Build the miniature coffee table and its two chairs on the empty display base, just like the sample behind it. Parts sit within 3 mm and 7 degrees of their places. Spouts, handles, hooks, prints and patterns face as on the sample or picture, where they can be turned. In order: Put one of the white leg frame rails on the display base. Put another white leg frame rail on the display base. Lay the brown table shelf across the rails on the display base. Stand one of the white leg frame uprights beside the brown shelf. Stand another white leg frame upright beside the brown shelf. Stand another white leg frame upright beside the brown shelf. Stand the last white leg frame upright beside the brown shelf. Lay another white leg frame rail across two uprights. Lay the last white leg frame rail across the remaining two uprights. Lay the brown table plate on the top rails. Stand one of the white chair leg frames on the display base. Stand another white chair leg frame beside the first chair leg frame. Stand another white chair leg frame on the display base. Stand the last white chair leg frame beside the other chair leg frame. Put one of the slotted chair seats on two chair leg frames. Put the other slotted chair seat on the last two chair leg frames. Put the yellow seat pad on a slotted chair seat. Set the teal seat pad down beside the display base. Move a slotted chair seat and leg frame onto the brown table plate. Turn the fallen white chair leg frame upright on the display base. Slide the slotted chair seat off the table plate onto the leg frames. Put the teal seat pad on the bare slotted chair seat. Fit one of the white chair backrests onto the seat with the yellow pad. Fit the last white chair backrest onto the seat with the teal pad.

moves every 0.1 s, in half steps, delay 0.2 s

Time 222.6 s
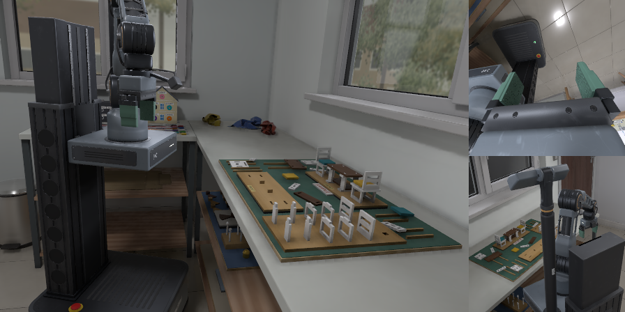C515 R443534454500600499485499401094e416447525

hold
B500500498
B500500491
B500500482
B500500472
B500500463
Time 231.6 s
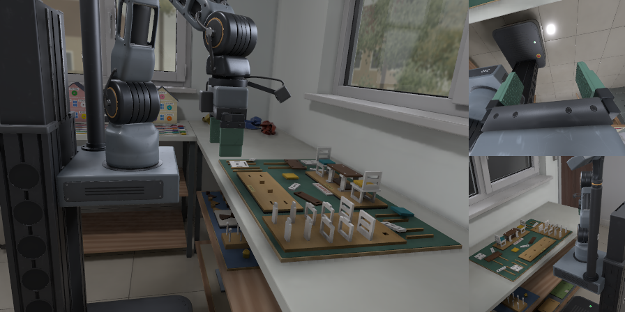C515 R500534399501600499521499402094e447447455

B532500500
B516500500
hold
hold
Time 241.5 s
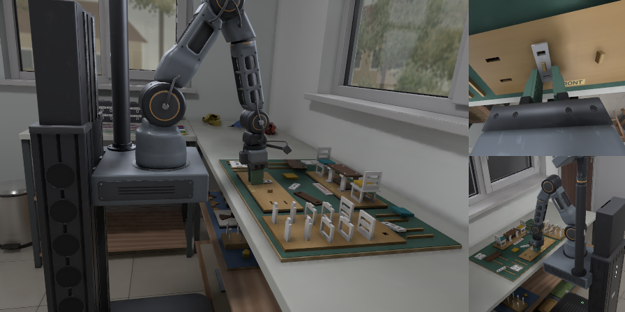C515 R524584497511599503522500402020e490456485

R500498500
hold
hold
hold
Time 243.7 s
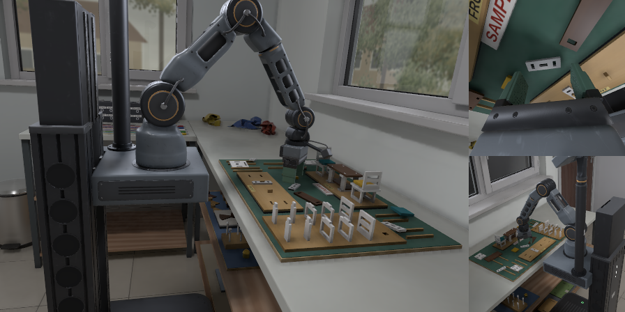C515 R554581499501600500452500412077e503464485

hold
R500500500
hold
R500510500
R500520500
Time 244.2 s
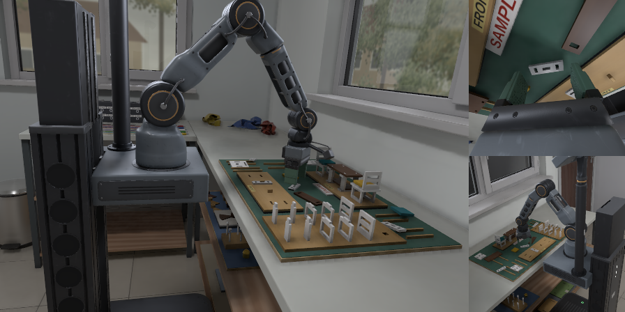C515 R555581500501600500451500413077e504465486

R500524500
R500522500501500498460
R500516500500500500460
R500510500500500500460
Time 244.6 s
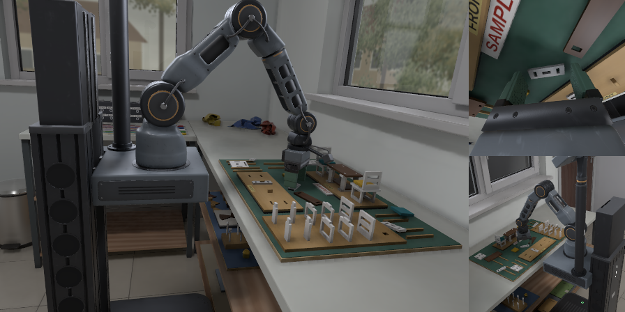C515 R555585500501600500451500413077e506467486

R500506500
R500502500500500500460
R500500500500500500460
R500500500500500500490
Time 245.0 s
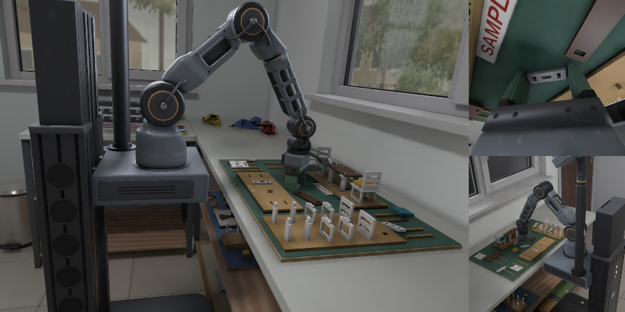C515 R555587500501600500451501413064e507468487

R500500500500500500490
R500500500500500500490
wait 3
R497488498500504500500
R494476494500508500500
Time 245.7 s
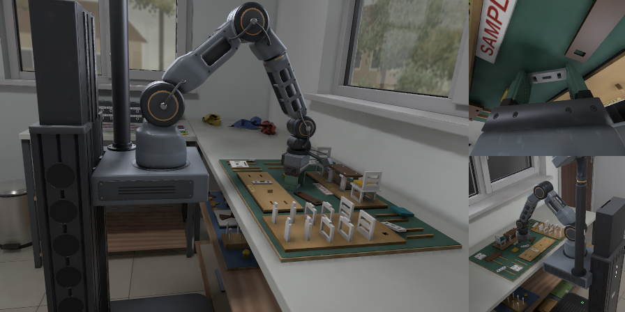C515 R555587500501600500451501413062e507468487

R487472486500518500500
R480474479500528500500
R473480475500534500500
R470484471500536500500
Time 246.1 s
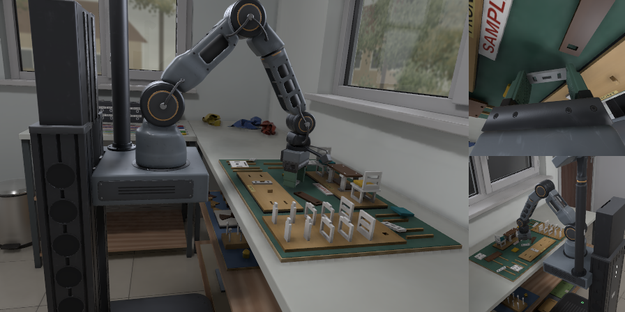C515 R554583498501600500445501417062e505466485

R469488470500536500500
R468490468500534500500
R468494468499534502500
R467496469499536502500
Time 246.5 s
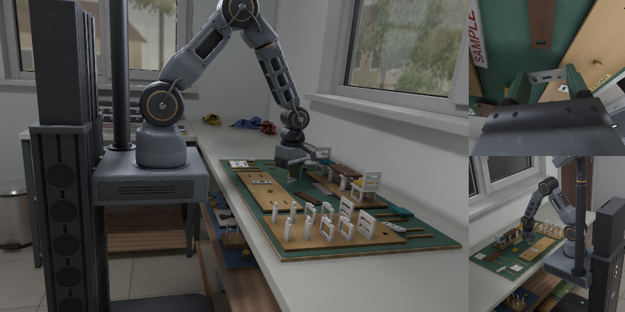C515 R548580493501600500425501433062e499461482

R467498469500536500500
R468498468500534500500
R468500468500534500500
R469502470500532500500
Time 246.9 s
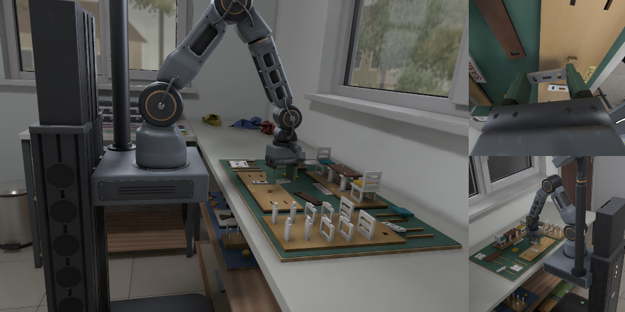C515 R540579486501600500411501455062e495457479

R474506476500524500500
R482506483500514500500
R490504490
hold
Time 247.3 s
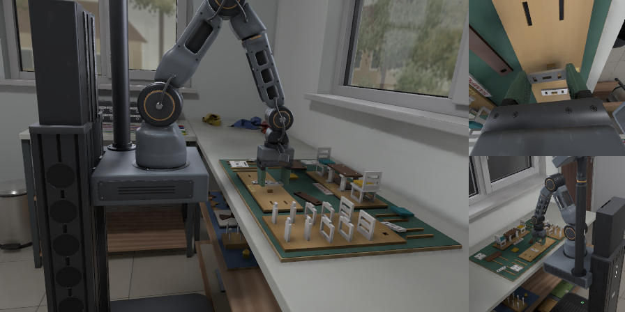C515 R534579480501600500403501476062e493456476

hold
hold
R501508503
R501514503497502501500
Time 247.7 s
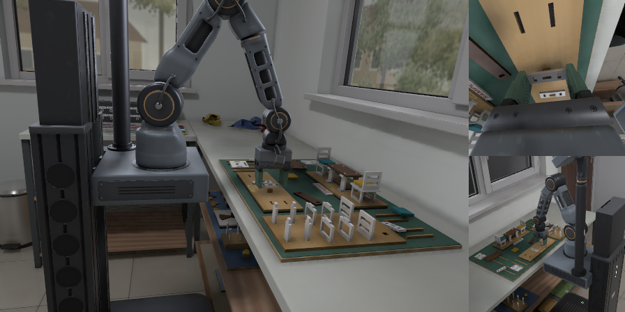C515 R533580478501600500402501478062e492455475

R500514500
R499510497500500500500
R499510497
R500512500
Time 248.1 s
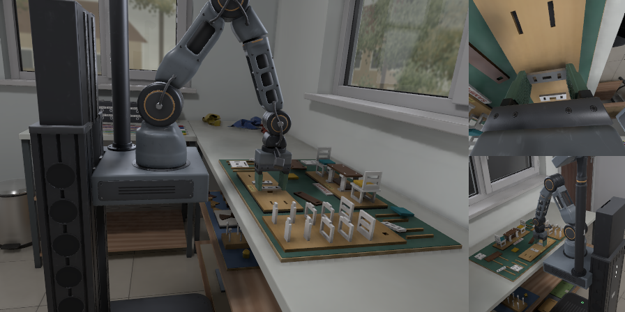C515 R533582479501600499402501479062e494457476

R500512500
R502510501
R500506500
hold
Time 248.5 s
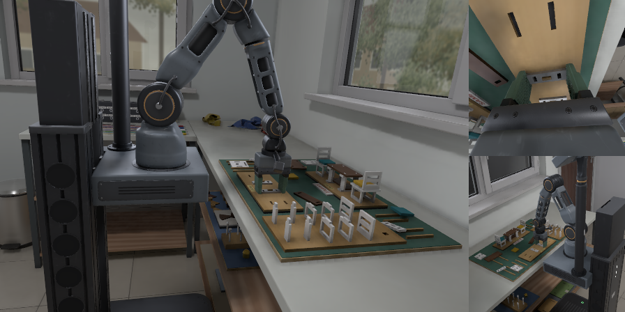C515 R533585478501600499402501479062e496458476

hold
R500502500500500500511
R500500500
hold
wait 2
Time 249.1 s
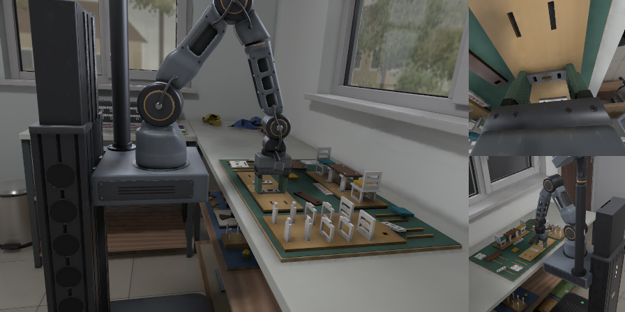C515 R533585479501600500402501479064e497458476

hold
hold
R500488500
R504476500500500500472
R520472498500494500500
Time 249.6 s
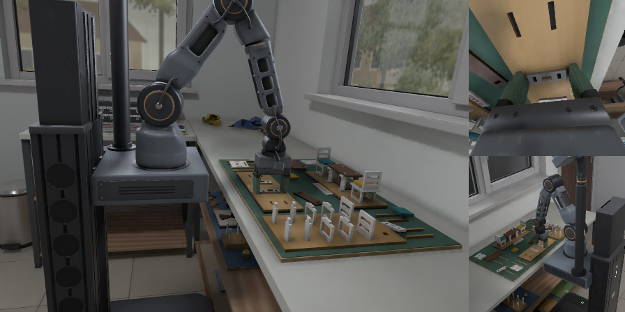C515 R533585479501600500402501479073e497458476

R541478496500486500500
R567486495500478500500
R588492495500474500500
R595500495500470500500
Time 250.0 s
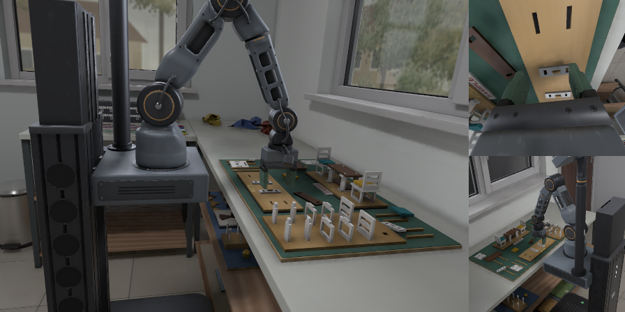C515 R539579478501600500404501472067e494457475

R589508493500472500500
R566514494500480500500
R539514497501488498500
R517508498
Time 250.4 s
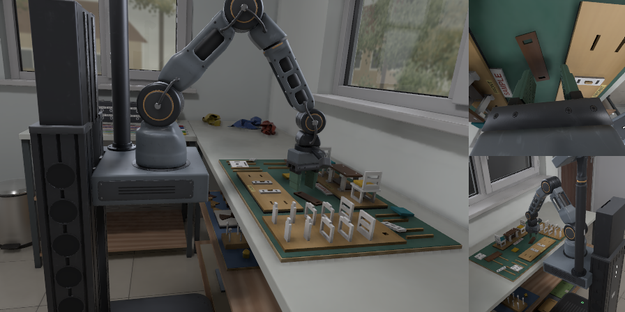C515 R558580477501600500411500454045e503463474

hold
R500500500500500500500
hold
R500502500
R500512500
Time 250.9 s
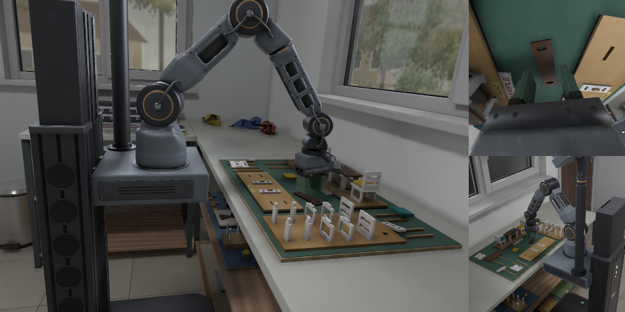C515 R561581476501600500413501450045e507466474

R500520500
R500524500
R500522500500500500460
R500518500500500500460
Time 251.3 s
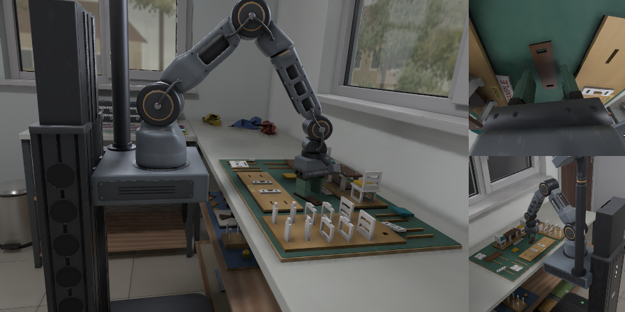C515 R561584476501600500413501450045e508467474

R500512500500500500460
R500504500500500500460
hold
hold
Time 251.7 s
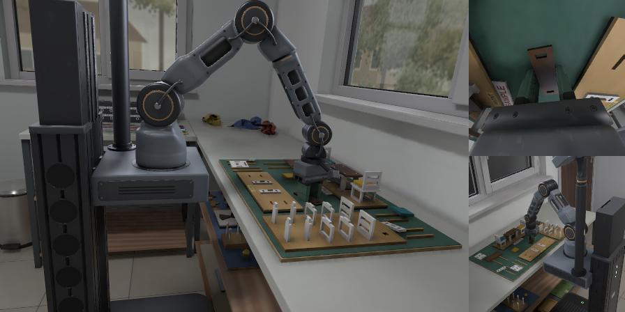C515 R561587476501600500413501450031e510470474

R495488501500502500500
R488476505500504500500
R465466512500512500500
R441466522500518500500
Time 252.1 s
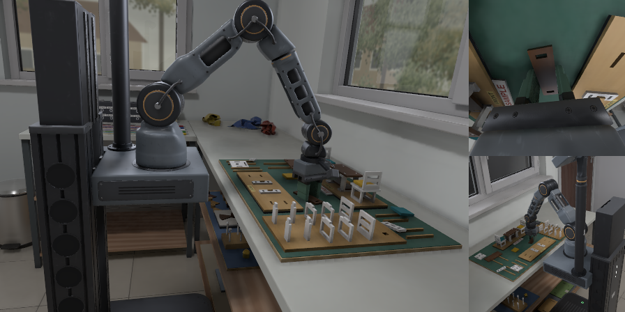C515 R561586477501600500413501451031e510469474

R422472531500524500500
R414482534499526502500
R411492534499526502500
R418498531500522500500
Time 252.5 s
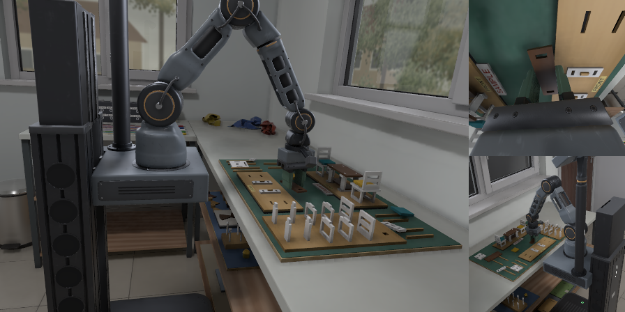C515 R547580482501600500407501464031e501461476

R436504523502516501500
R460508514502510501500
R483506506
hold
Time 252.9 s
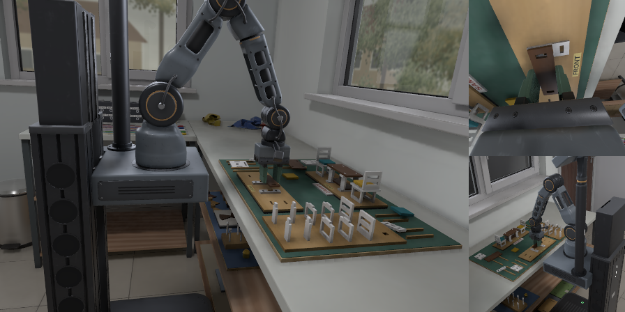C515 R532580488501600500402501478031e492456479

hold
hold
R500508500
R500514500
R500514500
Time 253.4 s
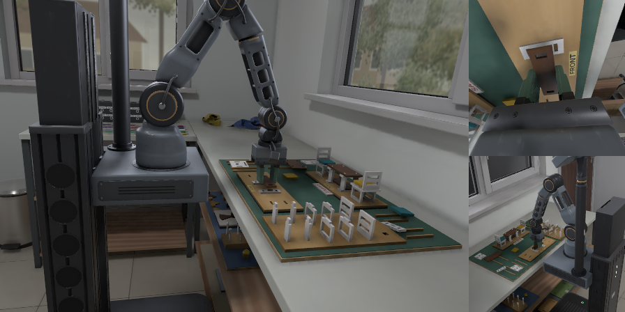C515 R531580488501600500402501479031e492455480

R499510497
R498510499
R500510500
hold
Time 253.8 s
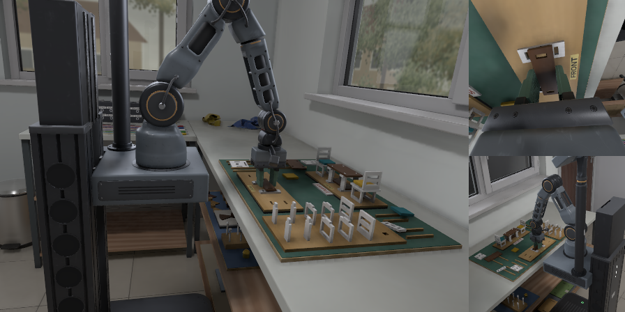C515 R531583488501600500402501479031e494457480

hold
R500502500500500500511
hold
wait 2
R500500500
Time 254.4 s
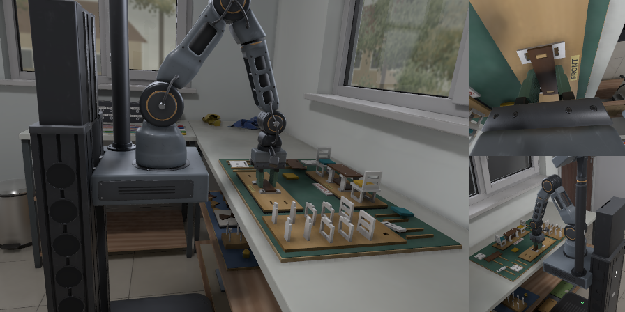C515 R531583488501600500402501479031e495457480

hold
hold
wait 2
R500484496
R500468488500500500478
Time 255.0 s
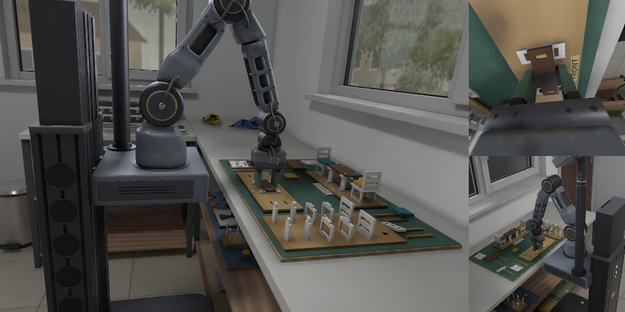C515 R531584488501600500402501479042e495457480

R500458461
R500458431
R500464408
R500474396
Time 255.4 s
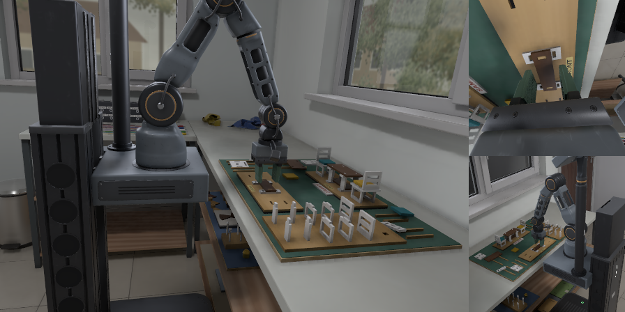C515 R531577482501600500402501479042e490454478

R500482392
R501486390
R501490390
R501494390
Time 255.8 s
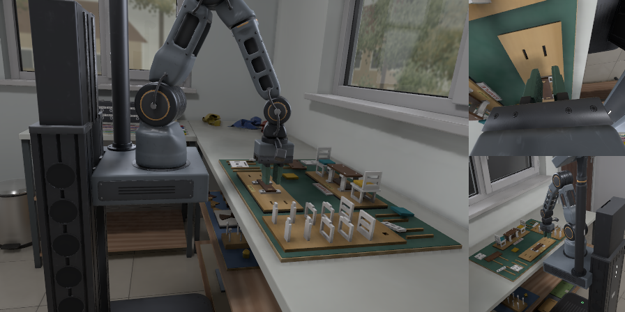C515 R530572461501600501402501479020e484451468

R500498392
R500502399
R502504420
R500506447
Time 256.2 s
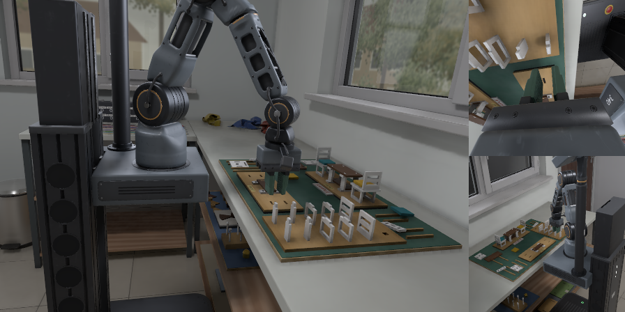C515 R530570438501600500402501479020e484452459

R501504475
R501502491
hold
hold
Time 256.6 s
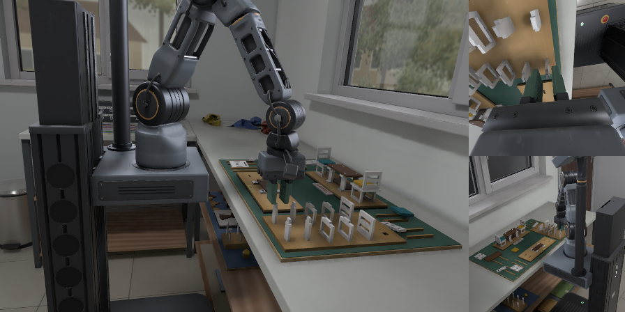C515 R530571428501600500402501479020e485454454

R500518500499500502500
R500534500
R500540500
R500534500500500500480
R500526500
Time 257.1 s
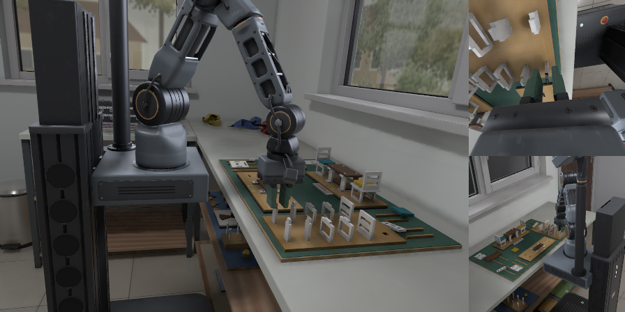C515 R530575428500600499402500479020e488456452

R500516500
R500506500
R500502500
hold
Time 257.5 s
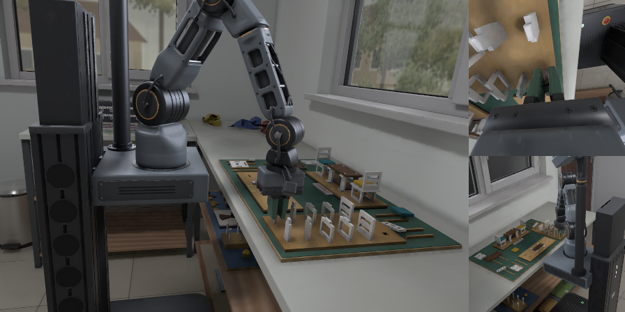C515 R530580428500600500402500479007e492458450

hold
R499486502
R500470504
R496464523
R494470547
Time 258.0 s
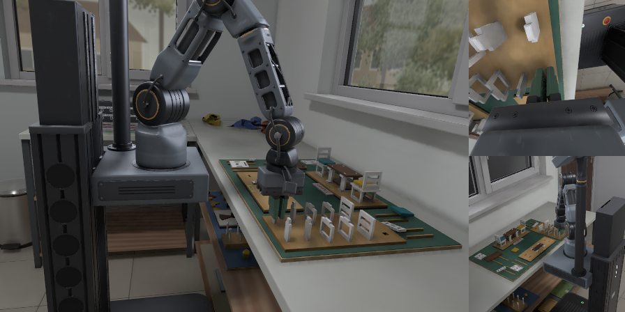C515 R530580428500600500402500479005e491458450

R492478578
R491484601
R489490611
R488494613
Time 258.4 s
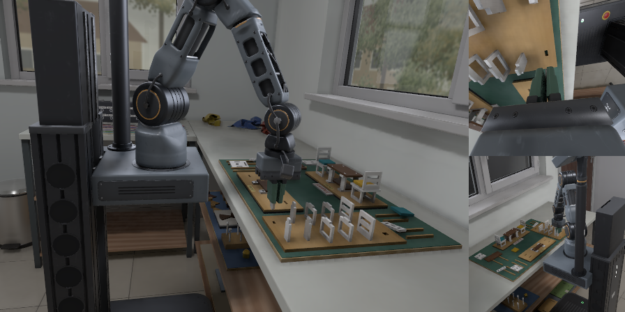C515 R529573438500600499402500479005e486453457

R488496613
R488498613
R488500613
R491502612
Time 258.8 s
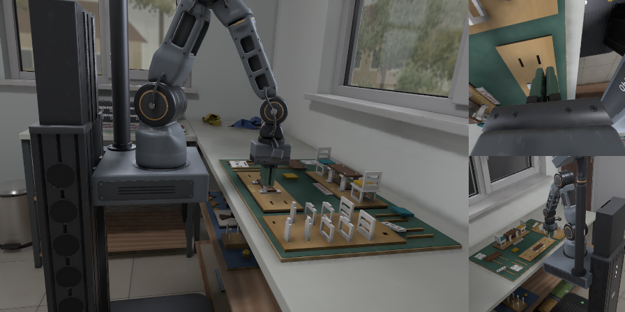C515 R527571461500600499402500479005e482450468

R490504607
R491508596
R494514563
R498518531
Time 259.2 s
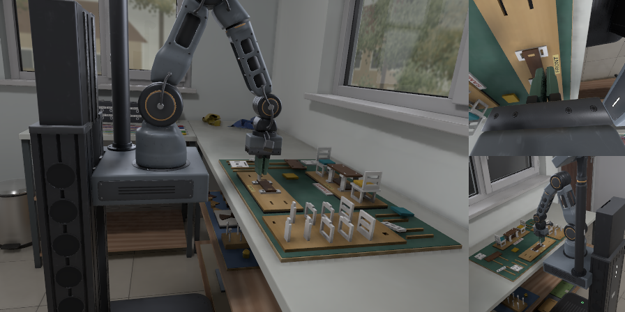C515 R525572485500600499402500479005e481450477

R501514510
hold
hold
hold
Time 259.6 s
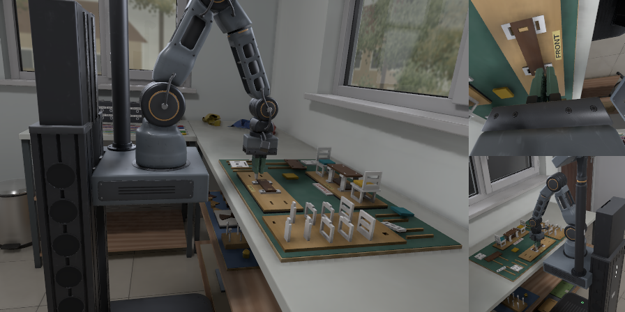C515 R524575494500600500402500479005e484452481

R500508500
R500516500498502499500
R500516500
R500510500
R499510497
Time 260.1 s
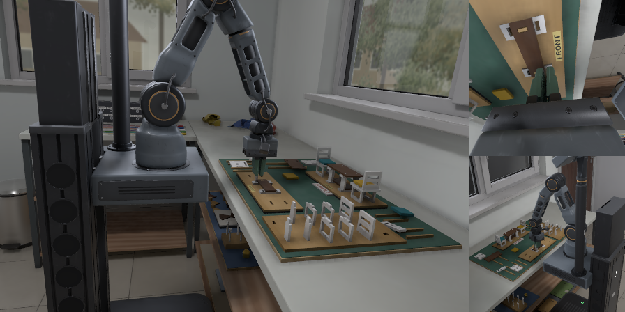C515 R524576494500600500402500479005e485452482

R501514498
R500516500
R500516500
R500518500
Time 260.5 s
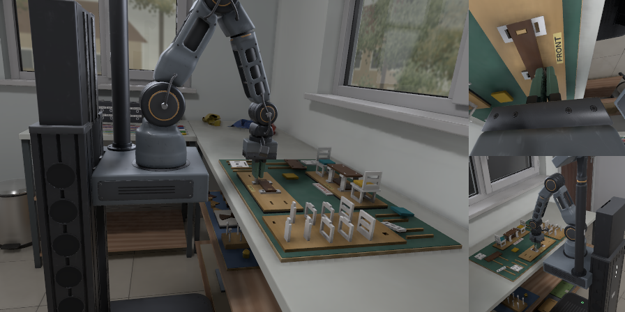C515 R524578494501600500402501480005e487453482

hold
hold
R498510499
R498502499500500500510
R498500499
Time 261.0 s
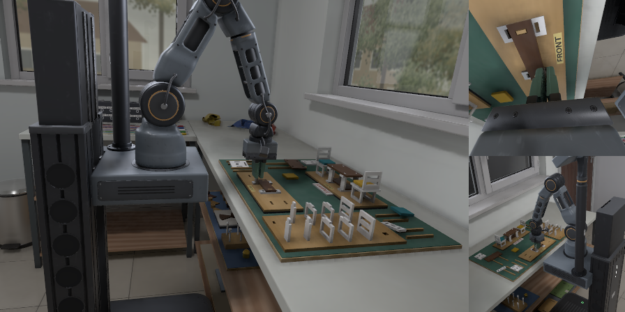C515 R524578494501600500402501480005e487453482

hold
hold
hold
hold
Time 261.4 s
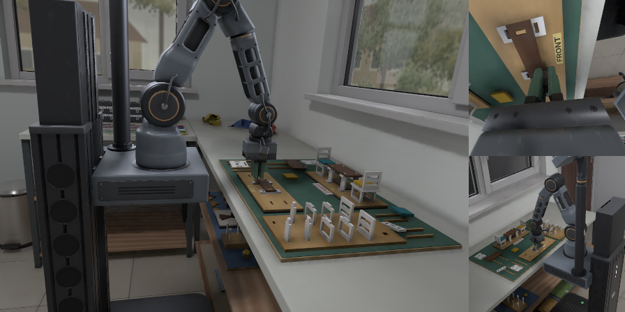C515 R524578494501600500402501480014e487453482

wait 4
R500486500
R500470500500500500504
R501456498
R503454490
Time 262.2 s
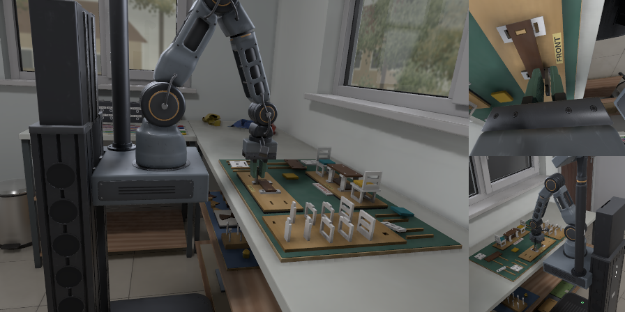C515 R524577494501600500402501480015e486453482

R510466467
R516482440
R523492419
R528496407
